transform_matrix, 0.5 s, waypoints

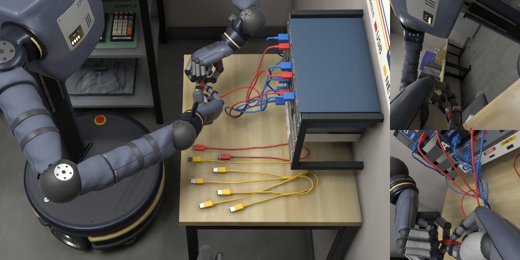R 454 47 119, -62 74 -25, 76 51 -39, 0, tips 15 38 124, 16 56 126, 7 43 72, -10 40 64, -21 39 57. L 444 57 113, 7 -54 -84, 82 51 -26, 0, tips 19 -36 106, 21 -55 108, 7 -45 62, -10 -43 56, -22 -42 50. Camera 886 -827 1394, -26 49 -84, 90 43 -3
right matrix: 0.164 0.764 -0.624 0.454 0.434 0.512 0.741 0.047 0.886 -0.392 -0.247 0.119; gripper: 0.000; thumb: 0.015 0.038 0.124; index: 0.016 0.056 0.126; middle: 0.007 0.043 0.072; ring: -0.010 0.040 0.064; little: -0.021 0.039 0.057
left matrix: -0.565 0.822 0.071 0.444 0.670 0.508 -0.541 0.057 -0.481 -0.258 -0.838 0.113; gripper: 0.000; thumb: 0.019 -0.036 0.106; index: 0.021 -0.055 0.108; middle: 0.007 -0.045 0.062; ring: -0.010 -0.043 0.056; little: -0.022 -0.042 0.050

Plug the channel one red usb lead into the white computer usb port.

right matrix: 0.164 0.764 -0.624 0.454 0.433 0.513 0.741 0.048 0.886 -0.392 -0.246 0.120; gripper: 0.001; thumb: 0.020 0.073 0.107; index: 0.024 0.021 0.106; middle: 0.007 0.043 0.066; ring: -0.010 0.041 0.058; little: -0.021 0.040 0.053
left matrix: -0.563 0.823 0.075 0.444 0.665 0.505 -0.550 0.057 -0.491 -0.260 -0.831 0.112; gripper: 0.007; thumb: 0.018 -0.030 0.107; index: 0.019 -0.060 0.108; ring: -0.010 -0.044 0.056
